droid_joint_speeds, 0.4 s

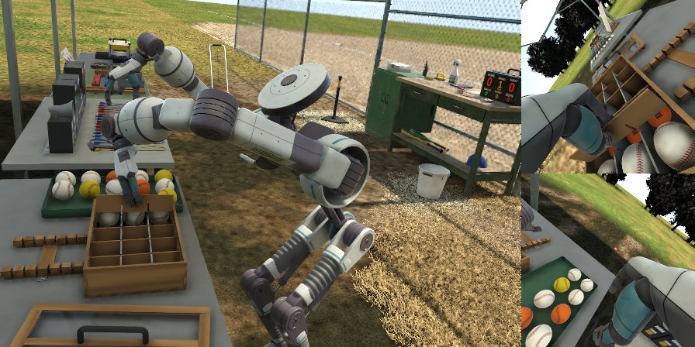R joints 122 98 -45 112 -89 91 -156, 528 -594 340, 1 1 -100, 99 -16 1, 50, tips 21 9 153, 21 106 155, 9 54 93. L joints 154 -9 -114 80 114 -115 145, 650 -152 124, -25 19 -95, -29 -95 -11, 0, tips 19 -48 152, 35 -65 155, 9 -67 154. Torso joints 258. Base. Camera 1147 1118 756, -58 -73 -36, -80 59 10

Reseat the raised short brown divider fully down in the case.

[0.00, 0.00, -0.01, 0.00, 0.00, -0.01, 0.00, 0.57, 0.000, 0.000, 0.000, 0.000, 0.000, 0.000, 0.000, 0.000, 0.000, -0.02, -0.03, -0.05, -0.04, 0.03, 0.01, -0.05, 1.00, 0.000, 0.000, 0.000, 0.000, 0.000, 0.000, 0.000, 0.000, 0.000, 0.003, 0.000, 0.000, 0.000]
